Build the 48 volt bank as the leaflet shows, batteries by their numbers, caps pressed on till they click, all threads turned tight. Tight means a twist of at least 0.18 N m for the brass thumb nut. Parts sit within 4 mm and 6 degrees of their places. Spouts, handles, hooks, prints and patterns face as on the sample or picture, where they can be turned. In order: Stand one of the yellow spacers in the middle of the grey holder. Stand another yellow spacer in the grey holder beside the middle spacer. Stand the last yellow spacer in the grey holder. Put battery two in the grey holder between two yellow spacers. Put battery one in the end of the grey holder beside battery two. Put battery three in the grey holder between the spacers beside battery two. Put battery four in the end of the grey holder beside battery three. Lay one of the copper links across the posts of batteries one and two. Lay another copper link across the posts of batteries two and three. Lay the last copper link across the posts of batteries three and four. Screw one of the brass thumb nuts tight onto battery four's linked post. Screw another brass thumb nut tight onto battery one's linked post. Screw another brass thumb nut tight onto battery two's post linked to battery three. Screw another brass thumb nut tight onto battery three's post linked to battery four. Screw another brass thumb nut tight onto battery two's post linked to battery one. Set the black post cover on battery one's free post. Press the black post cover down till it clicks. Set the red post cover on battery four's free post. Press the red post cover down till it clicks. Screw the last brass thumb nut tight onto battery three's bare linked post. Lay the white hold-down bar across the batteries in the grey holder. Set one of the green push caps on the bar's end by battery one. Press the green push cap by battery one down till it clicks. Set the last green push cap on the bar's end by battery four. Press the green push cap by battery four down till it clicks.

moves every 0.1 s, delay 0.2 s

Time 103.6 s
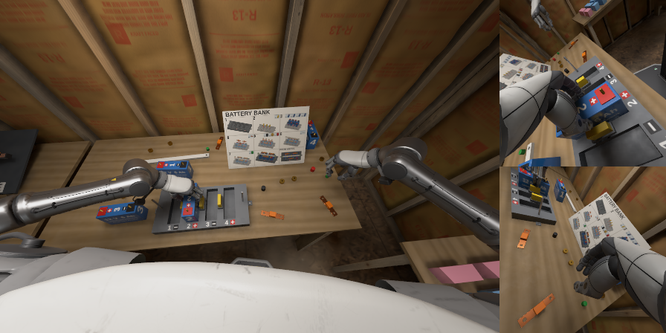C555 R582638336500600500422500563022t515532634i526569635m507570635r489543571e643587244 L433663320500600500401500489044t514479634i525419635m507418635r489454560e350578264 E505555

L500498499t509444473
L500500499t506456484i498524494m499522492
Lt502484497i498508499m499508498
Lt500501500i499500500m499500500
Li499499500
Lm500499500
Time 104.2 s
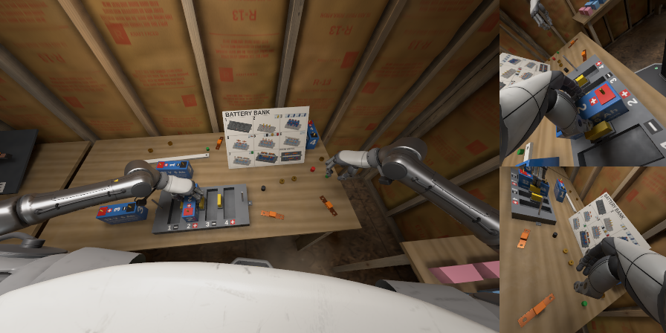C555 R582638336500600500422500562022t515532634i526569635m507570635r489543571e643587244 L433663320500600500401500489046t514480634i525418636m507418635r489454560e350578264 E505555

Lt500499500i499499500
Lt500501499i500497500m500497500
Lt499505499i500493500m500493500r500501503
Lt499507499i501492500m500492500r500502506
Lt499504500i501496500m500496500r500503507
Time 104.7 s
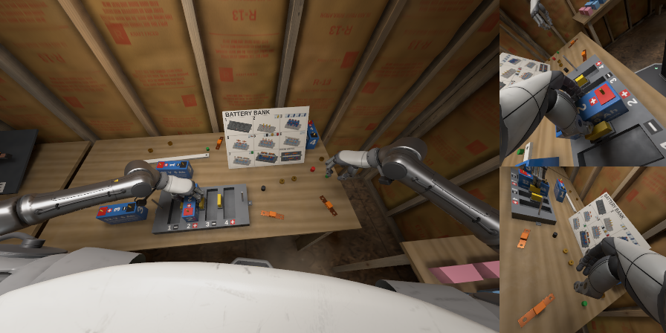C555 R582638336500600500422500563022t515532634i526569635m507570635r489543571e643587244 L433663320500600500401500488050t513482634i524416636m506416635r489454560e350578264 E505555

L500498499t500500501i501500500r500502507
L500490499t500497501i500503500m500502500r500501505
L499480500t500502500i500498500m500498500
L497473503500496500500i500498500m500499500r500500502
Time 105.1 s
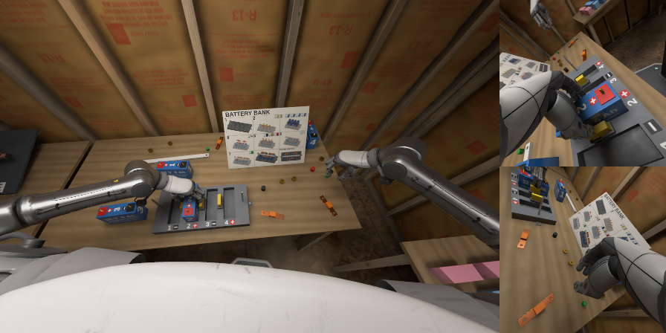C555 R582638336500600500422500562022t515532634i526569635m507570635r489543571e643587244 L433663320500600500401500488061t512487634i526410636m507409635r489457569e350577264 E505555

L494471508500491500500i500499500
L490476514500486500500t500501500m500501500
L488483517500482500500
L487489518500480499500
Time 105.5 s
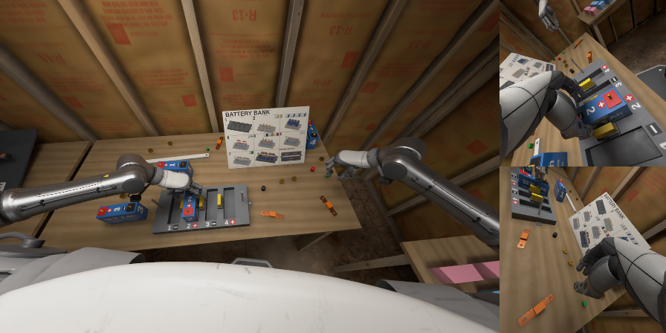C555 R582638336500600500422500562022t515532634i526569635m507570635r489543571e643587244 L431652323500600500402500480064t512489634i525409636m507409635r489457571e347570263 E505555

L486492519500480500500
L485495520500480500500
L485496520501480500500
L485498520501480500500
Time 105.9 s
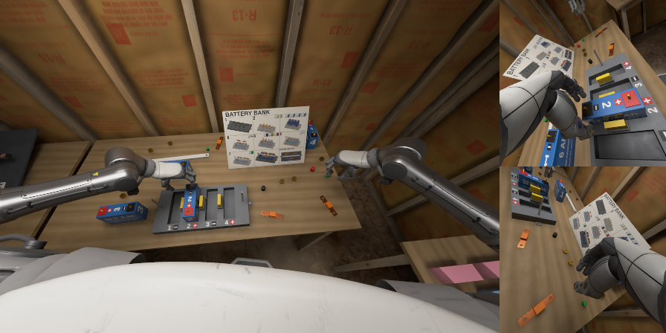C555 R582638336500600500422500563022t515532634i526569635m507570635r489543571e643587244 L426648330500600500410500456064t512489634i525409636m507409635r489457571e347569260 E505555

L486498520501479500500
L486498520500479501500
L486498520500480501500
L486498520501480501500
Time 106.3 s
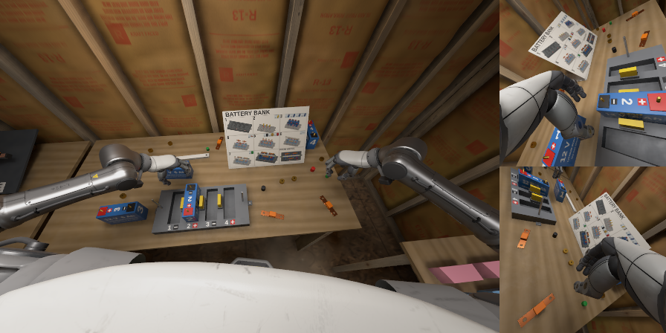C555 R582638336500600500422500563022t515532634i526569635m507570635r489543571e643587244 L419647340501600500429500429064t512489634i525410636m507409635r489457571e348577256 E505555

L485498520501480500500
L486499520501480500500
L486499520500480501500
L486499520500480501500
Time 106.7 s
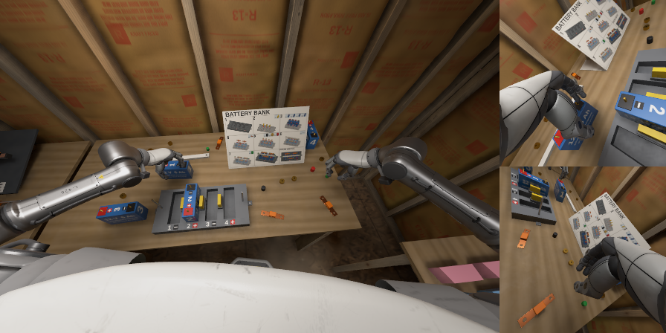C555 R582638336500600500422500563022t515532634i526569635m507570635r489543571e643587244 L413646349501600500453500412064t512489634i525410636m507409635r489457571e351585255 E505555

L486499521501480501500
L486500521501479501500
L486501520500480501500
L487504517500484501500
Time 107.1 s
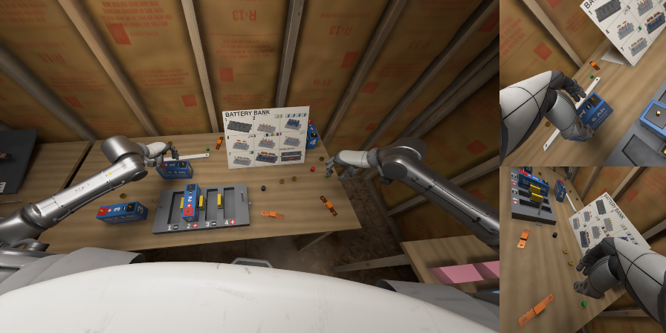C555 R582638336500600500422500563022t515532634i526569635m507570635r489543571e643587244 L407646358500600500480500402063t512489634i525410636m507409635r489457571e356594258 E505555

L490507515501489501500
L494510509501494501500
L498510503
L500506499
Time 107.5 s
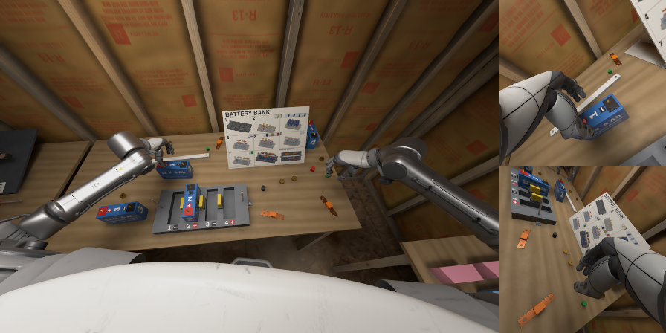C555 R582638336500600500422500563022t515532634i526569635m507570635r489543571e643587244 L402648365500600500500500400063t512489634i525410636m507409635r489457571e360599261 E505555

L500502498500500500500
hold
hold
hold
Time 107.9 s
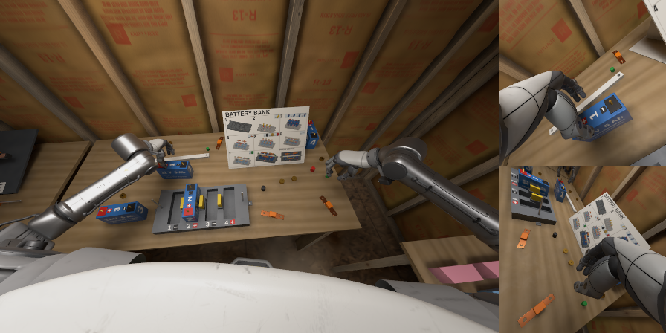C555 R582638336500600500422500562022t515532634i526569635m507570635r489543571e643587244 L402651366500600500502500400063t512489634i525410636m507409635r489457571e362601261 E505555

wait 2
L499506499
L499515499
L499523499
L500526499
L500523499
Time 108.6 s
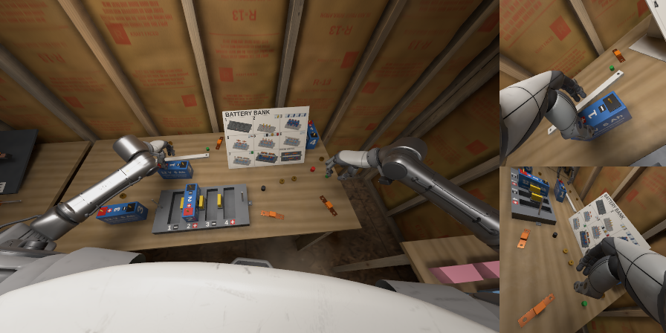C555 R582638336500600500422500562022t515532634i526569635m507570635r489543571e643587244 L401654366500600500502500400063t512489634i525410636m507409635r489457571e362602261 E505555

L500517498t500498500i500501500m500502500
L500509498t501495500i500504500m500505500
L500504499
Lt501495500i500504500m500505500
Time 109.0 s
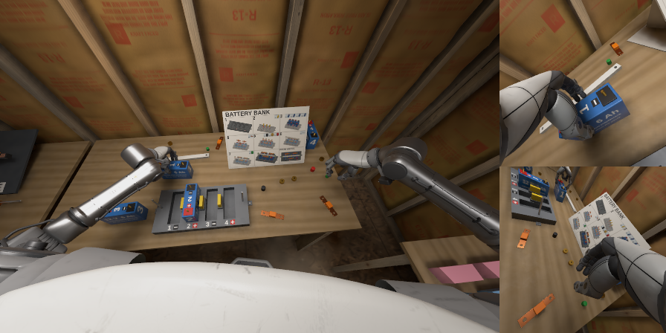C555 R582638336500600500422500563022t515532634i526569635m507570635r489543571e643587244 L401664366500600500502500400062t512488634i525410636m506410635r489457571e366607259 E505555

Lt501496500i500505500m500505500
Lt501496500i500505500m500505500
Lt501497500i500505500m500505500
Lt500501500i500506500m501500500
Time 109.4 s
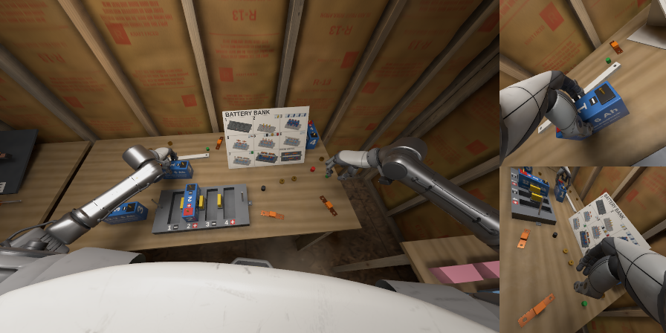C555 R582638336500600500422500563022t515532634i526569635m507570635r489543571e643587244 L401665366500600500502500400050t513483634i525416636m506417635r489457571e366607259 E505555

Lt501480496i499511498m500510497r500499499
L500499498t504459487i498521495m499520493r500500497
Lt507444476i497529491m499528489r500500497
Lt507446476r500500497
Lt507444474i497531490m499529488r500500497
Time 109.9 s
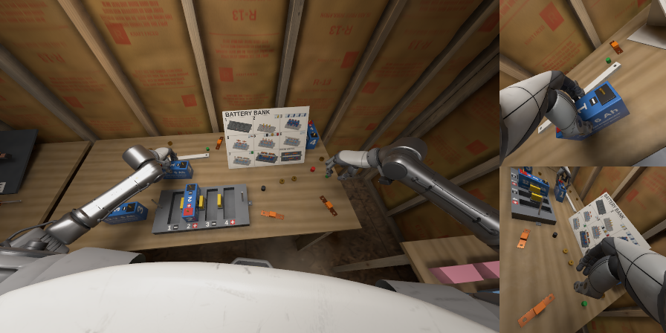C555 R582638336500600500422500562022t515532634i526569635m507570635r489543571e643587243 L401665366500600500502500400045t514480634i525419636m507419635r489457569e366607259 E505555

Lt507445474r500500497
Lt507445474r500500497
Lt507445474r500499497
L500497498t507445474r500499497
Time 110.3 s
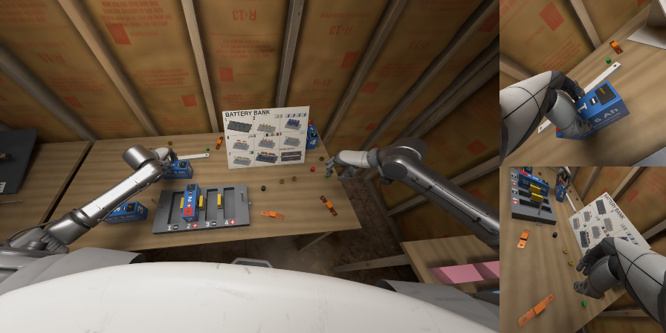C555 R582638336500600500422500563022t515532634i526569635m507570635r489543571e643587243 L401665366500600500502500400044t514479634i526419636m507419635r489457565e366607259 E505555

L500491498t507445474r500499497
L500481499t507445474r500499498
L500464499t507445474r500499498
L502451496501501500500t507445474r500499499
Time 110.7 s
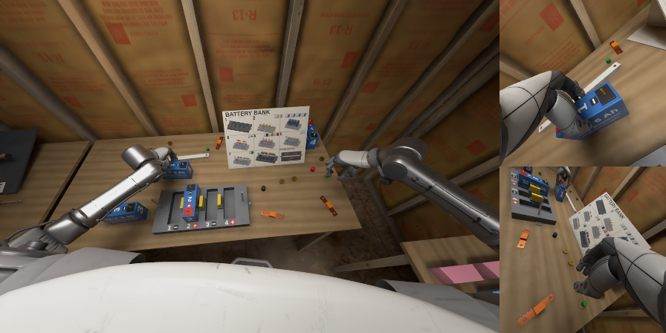C555 R582638336500600500422500562022t515532634i526569635m507570635r489543571e643587243 L401662365500600500502500400044t514479634i526419636m507419635r489455562e365606259 E505555

L502453491500507500500t507445474r500498499
L503463487500513500500t507445474
L504473484500518500500t507445474
L504477483500520500500t507445474
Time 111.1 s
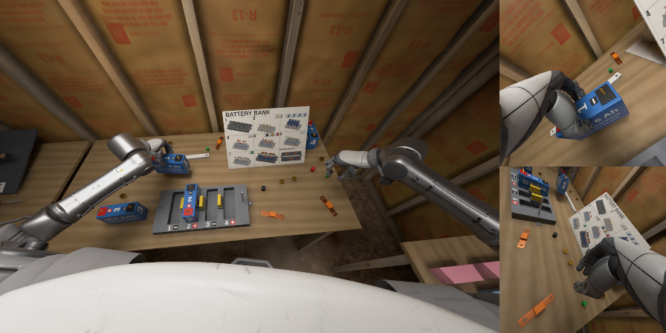C555 R582638335500600500422500562022t515532634i526569635m507570635r489543571e643587243 L402646362500600500493500400044t514479634i526419636m507419635r489453560e358596259 E505555

L505481481500520500500t507445474e480462495
L505483480500520499500t507445474
L505484479500520499500t507445474
L505484478500521500500t507445474
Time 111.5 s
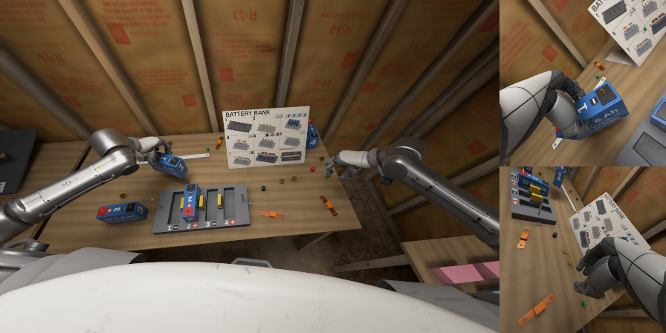C555 R582638336500600500422500562022t515532634i526569635m507570635r489543571e643587243 L404639355500600500465500406044t514479634i526419636m507419635r489453560e350582255 E505555

L506485477500521500500t507445474
L506486477500520500500t507445474
L506487477500520500500t507445474
L505487478499520500500t507445474
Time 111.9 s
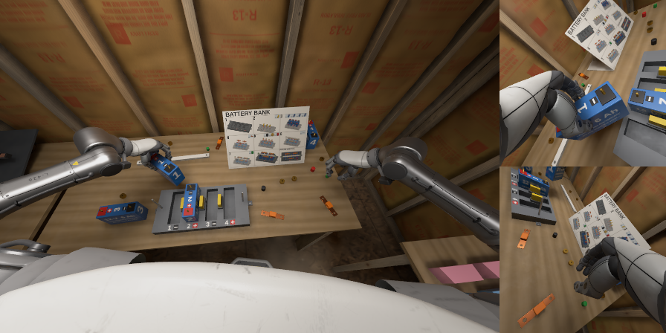C555 R582638336500600500422500562022t515532634i526569635m507570635r489543571e643587243 L406634346499600501440500420044t514479634i526419636m507419635r489453560e345565254 E505555

L505486478499520499500t507445474
L506486478500520499500t507445474
L506487477500520500500t507445474
L506487477500520500500t507445474
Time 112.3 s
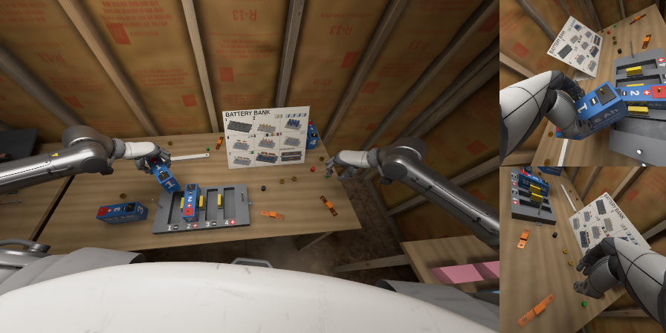C555 R582638336500600500422500562022t515532634i526569635m507570635r489543571e643587243 L408630338500600500419500441044t514479634i526419636m507419635r489453560e343549254 E505555

L506488477500520500500t507445474
L506489476499521500500t507445474
L506492476499521500500t507445474
L506495476500520499500t507445474
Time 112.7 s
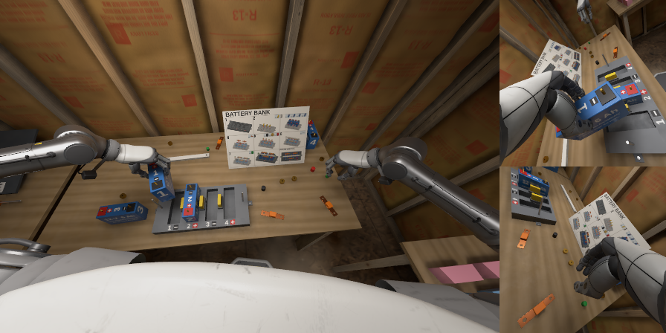C555 R582638336500600500422500562022t515532634i526569635m507570635r489543571e643587244 L411627328500600500406500466044t514479634i526419636m507419635r489453560e343540255 E505555

L505505477500516499500t507445474m499529489
L505516480499511500500t507445474
L503532487t507445474
L501544494t507445474
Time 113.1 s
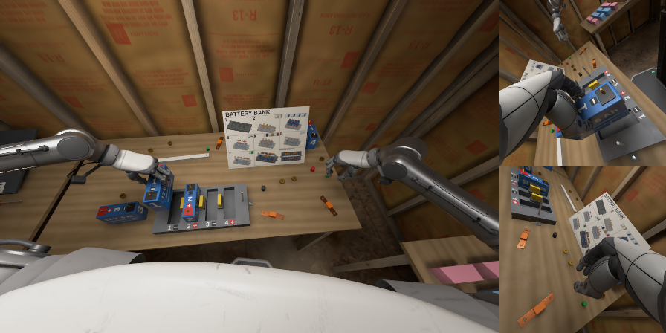C555 R582638336500600500422500562022t515532634i526569635m507570635r489543571e643587244 L413630320500600500401500489044t514479634i526419636m508419635r489453560e343542254 E505555

L501544498t507445474
L501536499t507445474
L501523499t507445474
L501513498t507445474
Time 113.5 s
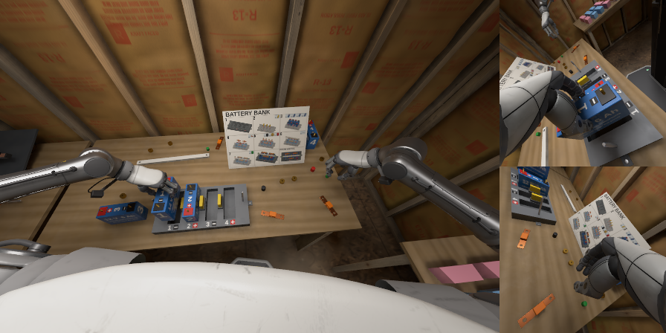C555 R582638336500600500422500563022t515532634i526569635m507570635r489543571e643587244 L413646318500600499400500490044t514479634i526420636m508419635r489453560e344556254 E505555

L501504498t507445474
Lt507445474
Lt507445474
Lt508445474
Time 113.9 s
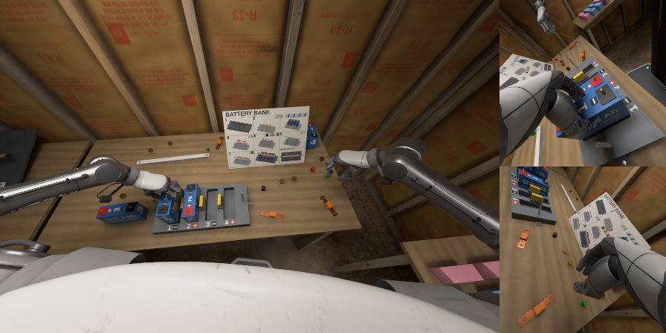C555 R582638336500600500422500562022t515532634i526569635m507570635r489543571e643587244 L413652318500600500401500490044t514479634i526420636m508419635r489453560e344564253 E505555

Lt508445474m497530488
Lt508445474
L501496499t508445474
Lt508444474m500529488
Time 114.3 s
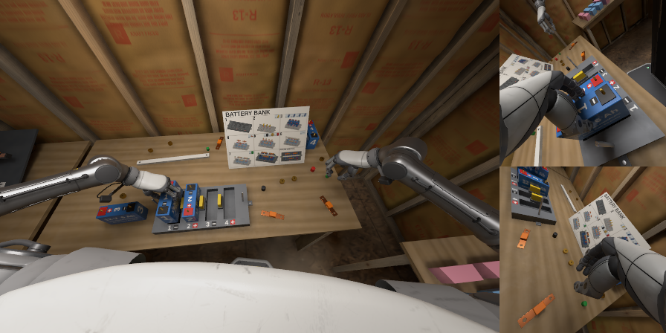C555 R582638336500600500422500563022t515532634i526569635m507570635r489543571e643587244 L413652318500600500401500490044t514480634i526419636m506419635r489453560e344564253 E505555

Lt508444474
Lt507444474
L500497499501501500500t507444474
L500499499t507444474
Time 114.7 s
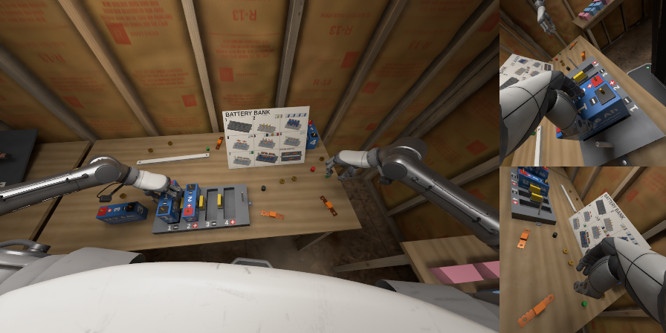C555 R582638336500600500422500562022t515532634i526569635m507570635r489543571e643587244 L413652318500600500401500490044t514480634i525419636m506419635r489453560e344564254 E505555

L501501499500501500500t507444474
L501505498500501500500t507444474
L501508498t507444474
L501512498t507444474
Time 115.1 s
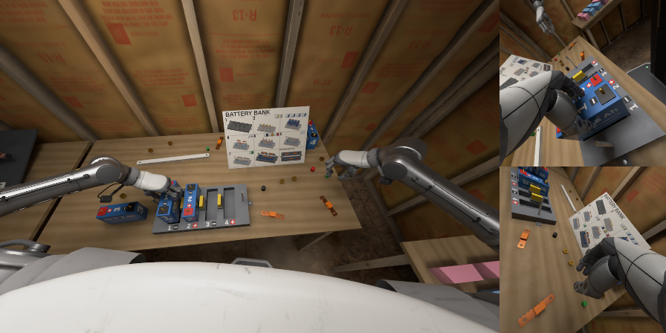C555 R582638336500600500422500563022t515532634i526569635m507570635r489543571e643587244 L413653318500600500400500491044t514480634i525419636m506419635r489453560e345564254 E505555

L501513499t507444474
L500514499t507444474
L500513499t507444474
L501507499t507444474
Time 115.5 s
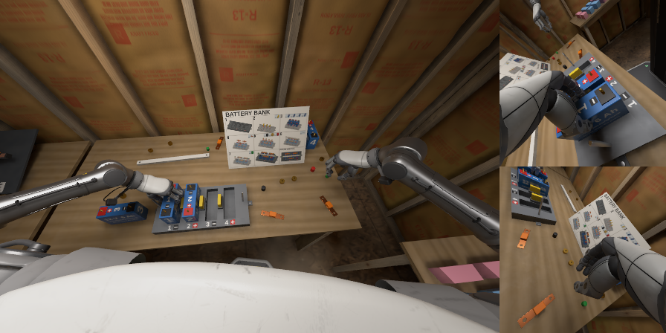C555 R582638336500600500422500563022t515532634i526569635m507570635r489543571e643587244 L413661318500600500400500492044t514480634i525419636m506419635r489453560e346571254 E505555

Lt507444474
Lt507444474
Lt507444474
L500500499t504456484i498524493m500522492
Lt501484497i500508499m500508498
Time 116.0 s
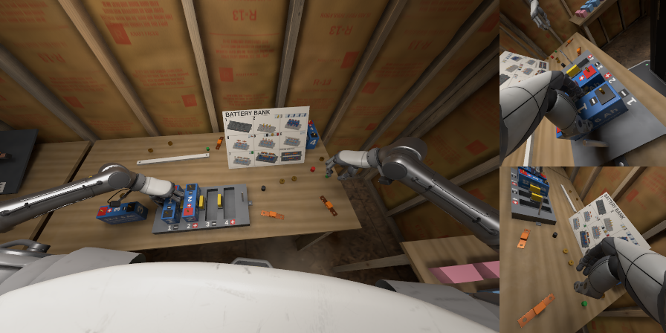C555 R582638336500600500422500563022t515532634i526569635m507570635r489543571e643587244 L413663318500600500400500492044t514480634i525419636m506419635r489453560e346573254 E505555

Lt500501500i500499500m499500500
Lm500499500
Li500499500
Lt500499500m500499500
Lt500502500i500498500m500497500
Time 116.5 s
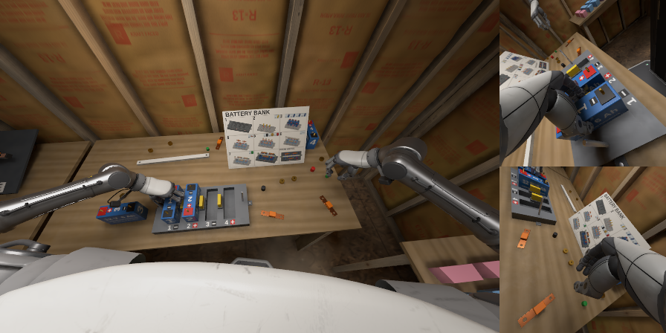C555 R582638336500600500422500563022t515532634i526569635m507570635r489543571e643587244 L413663319500600500400500492049t513482634i525417636m506418636r489453560e346573254 E505555

Lt499505500i500494500m500493500r500502503
Lt499506499i500492499m500490499r500503507
Lt500502500i500496500m501490500r500503507
L501498499t500499500i500500499m501490500r500501506
L502491499i500503500m501492500r500500504
